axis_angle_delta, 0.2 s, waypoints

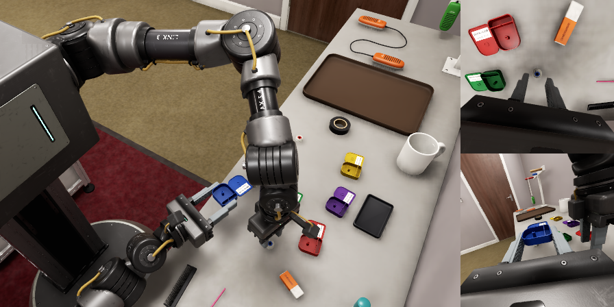R 449 227 120, 30 95 1, 95 -30 -1, 52. L 578 230 47, 0 0 -100, -31 -95 0, 34. Camera 704 -126 820, -34 52 -78, 84 53 -1

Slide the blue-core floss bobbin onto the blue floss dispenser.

right position: -0.1 0.0 0.0; rotation: -0.86 -0.50 0.09 0.6; gripper: 4.6
left position: 0.0 0.0 -0.2; rotation: -0.64 0.16 0.75 0.3
